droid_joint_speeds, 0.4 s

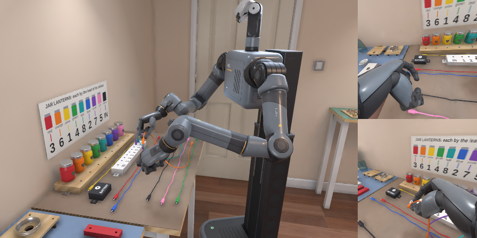R joints 24 28 -52 111 -1 -61 93, 559 39 171, 19 54 -82, 97 -21 9, 0, tips 24 41 122, 25 60 123, 6 44 75, -13 40 66. L joints 2 37 -7 113 42 -70 37, 543 264 128, -7 -42 -91, -98 -11 13, 8, tips 17 -29 107, 25 -64 109, 6 -43 75, -13 -40 66. Torso joints 732. Base. Camera 597 1139 617, -17 -93 -31, -98 17 1

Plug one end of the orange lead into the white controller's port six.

[0.17, 0.40, 0.15, 0.08, 0.44, -0.42, -0.45, 1.00, 0.000, 0.000, 0.000, 0.000, 0.000, 0.000, 0.000, 0.000, 0.000, 0.000, 0.000, 0.000, -0.21, 0.19, -0.07, -0.02, -0.35, 0.23, -0.32, 0.91, 0.000, 0.000, 0.000, 0.000, 0.000, 0.000, 0.000, 0.000, 0.000, 0.000, 0.000, 0.000, -0.001, 0.000, 0.000, 0.000]
